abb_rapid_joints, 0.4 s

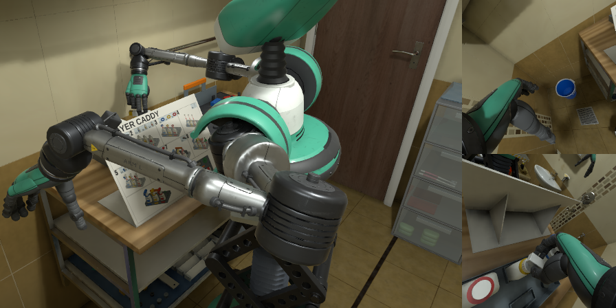R joints 84 32 -70 34 108 -104 -107, 564 -283 180, -2 0 -100, -38 92 0, 21, tips 15 28 124, 24 64 126, 6 66 125, -10 40 66, -21 39 60. L joints 75 132 -56 132 109 -59 6, 302 438 335, -1 0 -100, -100 0 1, 96, tips 15 12 123, 21 -106 124, 4 -106 125, -12 -107 122, -28 -104 102. Torso joints 295. Base. Camera -162 834 797, 27 -81 -52, -94 -34 4
T_ROB_R: MoveAbsJ [83.9,31.8,-69.9,34.4,108.0,-104.1,-106.5], vmax, fine, tool0;
T_ROB_R: g_MoveTo 21.5;
T_ROB_R: Set_thumb [14.8,28.3,124.4];
T_ROB_R: Set_index [24.1,63.9,125.8];
T_ROB_R: Set_middle [6.0,65.6,125.1];
T_ROB_R: Set_ring [-9.9,40.2,65.9];
T_ROB_R: Set_little [-21.5,38.7,59.7];
T_ROB_L: MoveAbsJ [74.8,131.7,-55.9,132.1,108.8,-58.7,6.0], vmax, fine, tool0;
T_ROB_L: g_MoveTo 96.0;
T_ROB_L: Set_thumb [15.1,12.0,123.1];
T_ROB_L: Set_index [21.1,-105.7,124.2];
T_ROB_L: Set_middle [4.0,-106.2,125.3];
T_ROB_L: Set_ring [-12.5,-106.9,121.5];
T_ROB_L: Set_little [-28.1,-104.4,102.2];
Set_torso [294.9];
Set_base [0.0,0.0,0.0];

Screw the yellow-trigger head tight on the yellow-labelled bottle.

T_ROB_R: MoveAbsJ [77.3,50.3,-69.1,64.7,110.6,-78.3,-67.9], vmax, fine, tool0;
T_ROB_R: g_MoveTo 2.8;
T_ROB_R: Set_thumb [15.4,34.5,123.6];
T_ROB_R: Set_index [23.4,57.2,125.1];
T_ROB_R: Set_middle [6.0,61.5,125.2];
T_ROB_R: Set_little [-21.2,38.6,59.7];
T_ROB_L: MoveAbsJ [74.8,131.7,-55.8,132.1,108.8,-58.8,6.0], vmax, fine, tool0;
Set_base [-0.1,0.0,0.0];
